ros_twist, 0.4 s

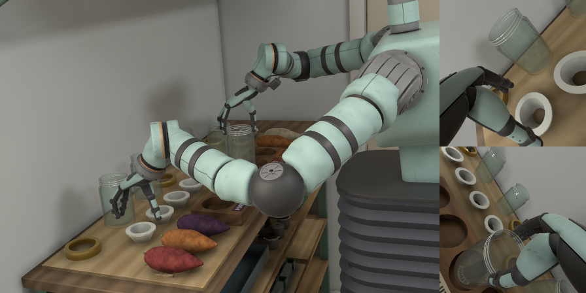R 442 -1 167, 0 0 -100, 94 34 0, 61, tips 13 4 105, 18 78 106, 3 77 105. L 566 344 72, 0 0 -100, -100 0 0, 81, tips 13 8 104, 18 -86 105, 3 -87 105. Base. Camera -17 1247 539, 37 -88 -30, -93 -36 -9

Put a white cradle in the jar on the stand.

right_twist: {linear: {x: -0.006, y: 0.001, z: -0.030}, angular: {x: 0.00, y: 0.02, z: 0.00}}
right_gripper: {position: 0.047}
right_thumb: {thumb_x: 0.000, thumb_y: 0.000, thumb_z: 0.000}
right_index: {index_x: 0.000, index_y: 0.000, index_z: 0.000}
right_middle: {middle_x: 0.000, middle_y: 0.000, middle_z: 0.000}
left_twist: {linear: {x: 0.002, y: 0.001, z: -0.065}, angular: {x: 0.00, y: 0.00, z: 0.00}}
left_gripper: {position: 0.074}
left_thumb: {thumb_x: 0.000, thumb_y: -0.018, thumb_z: -0.001}
left_index: {index_x: 0.000, index_y: 0.010, index_z: 0.000}
left_middle: {middle_x: 0.000, middle_y: 0.017, middle_z: 0.000}
cmd_vel: {linear: {x: 0.000, y: 0.000}, angular: {z: 0.000}}
